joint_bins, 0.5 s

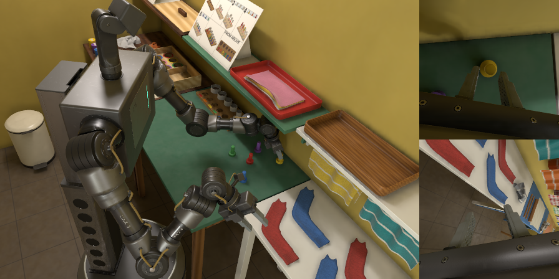R joints 24 17 -21 131 14 -108 -74, 549 -251 270, 69 -6 -72, 72 -6 69, 50. L joints 30 7 -4 74 -3 -80 22, 677 322 55, 40 13 -91, 30 -95 0, 34. Torso joints 765. Base. Camera 435 -893 1155, -6 75 -66, 99 12 5

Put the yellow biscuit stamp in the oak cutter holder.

128 128 128 128 128 128 128 117 135 128 127 105 129 144 127 79 128 128 128 128
